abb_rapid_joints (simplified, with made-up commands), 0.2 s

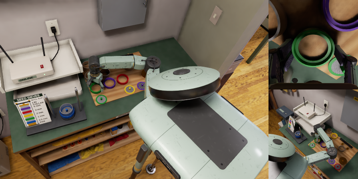R joints 50 95 -88 109 -85 91 -55, 696 36 828, 0 0 -100, -91 -41 0, 88. Torso joints 618. Base. Camera -50 462 1975, 40 -44 -80, -64 -76 11
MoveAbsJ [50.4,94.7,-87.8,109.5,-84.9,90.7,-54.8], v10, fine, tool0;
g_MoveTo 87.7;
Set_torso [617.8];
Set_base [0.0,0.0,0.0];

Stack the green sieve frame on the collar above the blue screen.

MoveAbsJ [50.5,96.1,-85.9,109.7,-83.0,91.9,-54.4], v100, fine, tool0;
g_MoveTo 82.7;
Set_base [-0.1,0.1,0.0];
